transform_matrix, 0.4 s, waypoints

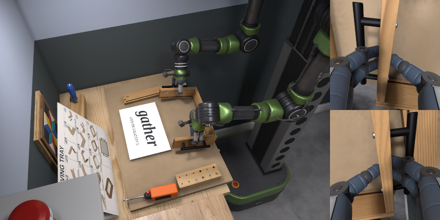R 456 -165 937, 11 -9 -99, -9 -99 8, 9, tips 0 -13 144, 12 13 146, -12 13 147. L 479 137 939, 13 8 -99, -7 -99 -9, 9, tips 0 13 144, 12 -13 146, -12 -13 146. Base. Camera 769 755 1951, -17 -62 -77, -96 29 -3
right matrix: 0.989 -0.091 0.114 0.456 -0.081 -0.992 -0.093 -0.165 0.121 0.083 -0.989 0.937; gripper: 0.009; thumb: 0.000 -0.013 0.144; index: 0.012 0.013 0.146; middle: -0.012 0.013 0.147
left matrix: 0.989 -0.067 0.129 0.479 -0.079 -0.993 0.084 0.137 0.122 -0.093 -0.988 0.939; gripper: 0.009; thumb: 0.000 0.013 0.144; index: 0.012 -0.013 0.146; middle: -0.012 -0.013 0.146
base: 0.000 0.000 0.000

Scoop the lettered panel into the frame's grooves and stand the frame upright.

right matrix: 0.997 -0.083 -0.003 0.460 -0.083 -0.993 -0.087 -0.166 0.005 0.087 -0.996 0.921; gripper: 0.000; thumb: 0.000 0.020 0.124; index: 0.012 -0.017 0.129; middle: -0.012 -0.017 0.129
left matrix: 0.997 -0.076 0.011 0.483 -0.076 -0.993 0.093 0.136 0.003 -0.094 -0.996 0.922; gripper: 0.000; thumb: 0.000 -0.020 0.124; index: 0.012 0.015 0.131; middle: -0.012 0.016 0.130
